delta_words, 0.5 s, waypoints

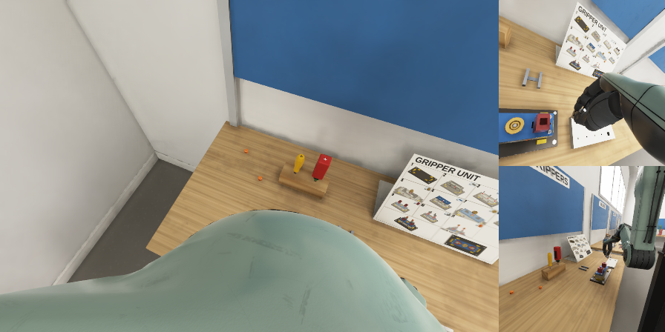R 375 784 29, 2 100 -1, 81 -1 58, 4, tips 20 46 149, 31 68 150, 8 69 150, -14 51 67. Base. Camera 942, 0 86 51, 100 0 0

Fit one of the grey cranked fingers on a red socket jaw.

R left 72 down 7 away 28 tipaway 1 ccw 29 tipleft 1 close 4t501514496i499493498m500494498r500499500 B500500500
